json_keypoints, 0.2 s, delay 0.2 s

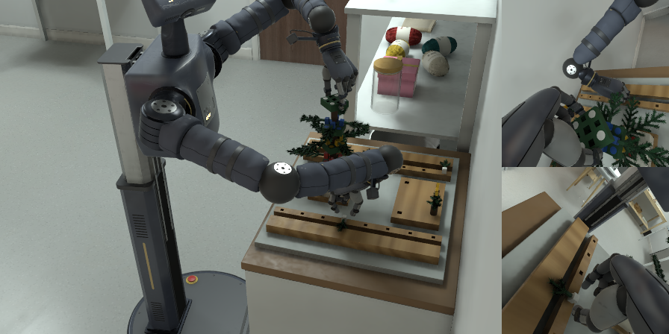R 516 -116 78, 2 14 -99, -99 15 0, 16, tips 15 25 124, 15 69 125, 6 43 74, -10 40 66, -21 39 59. L 471 49 326, 0 0 -100, -58 81 0, 35, tips 15 -12 125, 15 -78 125, 6 -45 62, -10 -42 56, -22 -42 51. Base. Camera 559 -1404 1100, -19 81 -56, 98 19 -5
{"right": {"points": [513.6, -133.3, 196.8, 533.7, -118.9, 78.0, 498.6, -113.4, 78.1], "thumb": [15.2, 25.5, 123.9], "index": [15.5, 68.8, 125.3], "middle": [5.9, 43.2, 73.8], "ring": [-9.8, 40.0, 65.6], "little": [-21.0, 39.3, 59.3]}, "left": {"points": [471.1, 49.4, 446.4, 455.4, 71.1, 326.3, 487.1, 26.6, 326.5], "thumb": [15.2, -11.7, 124.6], "index": [14.6, -77.6, 125.3], "middle": [6.4, -45.0, 62.2], "ring": [-10.0, -42.4, 55.9], "little": [-21.9, -41.8, 50.7]}, "base": [0.0, 0.0, 0.000]}

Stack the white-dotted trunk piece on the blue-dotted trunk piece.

{"right": {"points": [513.8, -133.4, 196.7, 533.9, -119.0, 77.9, 498.6, -113.4, 78.0], "thumb": [15.3, 25.3, 123.9], "index": [15.3, 68.5, 125.3], "middle": [5.9, 43.4, 73.6], "ring": [-9.9, 40.7, 64.9], "little": [-21.4, 39.3, 58.7]}, "left": {"points": [474.7, 47.8, 445.9, 461.4, 64.7, 326.2, 484.3, 32.6, 325.7], "thumb": [15.2, -24.7, 122.6], "index": [16.3, -65.3, 123.6], "middle": [6.4, -45.0, 62.1], "ring": [-10.0, -43.4, 55.9], "little": [-21.4, -41.4, 51.1]}, "base": [-0.2, 0.0, 0.000]}
